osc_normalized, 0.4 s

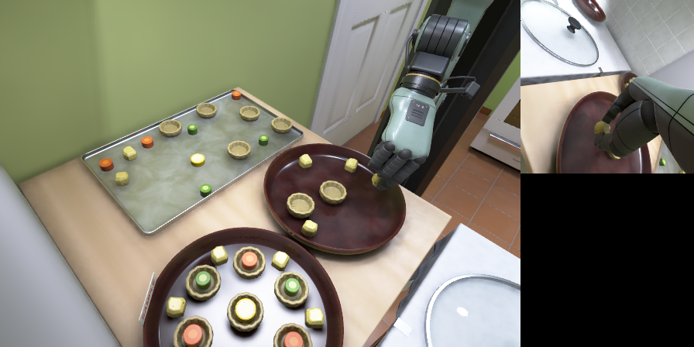R 467 72 81, 11 -15 -98, 88 47 3, 11, tips 20 34 149, 21 74 151, 8 54 80, -14 51 71. Base. Camera 969 167 511, -54 -44 -71, -68 73 7

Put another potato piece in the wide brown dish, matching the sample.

[-0.073, 0.083, -0.094, 0.003, -0.008, -0.027, 1.00, 0.000, 0.000, 0.000, 0.000, 0.000, 0.000, 0.000, 0.000, 0.000, 0.000, 0.000, 0.000, 0.000, 0.000, 0.000]
